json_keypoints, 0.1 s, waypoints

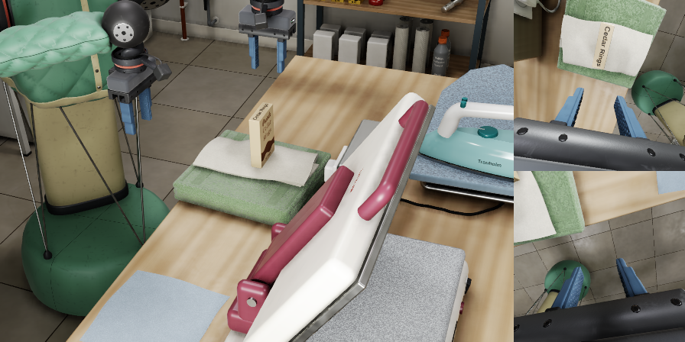R 791 13 212, 0 0 -100, 68 -73 0, 52. L 759 315 259, 0 0 -100, -72 -70 0, 48. Camera 2087 -274 957, -77 32 -56, 40 92 -2
{"right": {"points": [791.3, 12.8, 331.9, 767.1, 39.1, 211.9, 815.8, -13.5, 211.9]}, "left": {"points": [758.9, 315.8, 379.5, 734.8, 291.5, 259.5, 783.9, 339.2, 259.5]}}

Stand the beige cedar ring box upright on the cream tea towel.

{"right": {"points": [792.2, 11.9, 331.9, 767.2, 38.0, 212.0, 816.6, -14.0, 211.8]}, "left": {"points": [713.1, 349.6, 385.7, 688.6, 325.6, 265.7, 737.6, 373.3, 265.7]}}
